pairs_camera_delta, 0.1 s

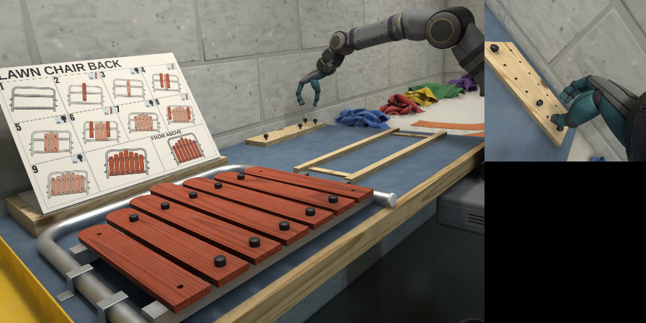R 220 -197 1299, 3 94 33, -79 -18 58, 34, tips 13 16 105, 20 63 105, 5 63 105. Base. Camera 289, -10 -96 -27

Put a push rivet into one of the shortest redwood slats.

position x=+4 y=-3 z=+67 rotation rx=+1.2 ry=+8.2 rz=+3.0 grip=-1 thumb thumb_x=+0 thumb_y=+0 thumb_z=+0 index index_x=+0 index_y=+0 index_z=+0 middle middle_x=+1 middle_y=+0 middle_z=+0 | base forward=+0 left=+0 turn_left=+0.0
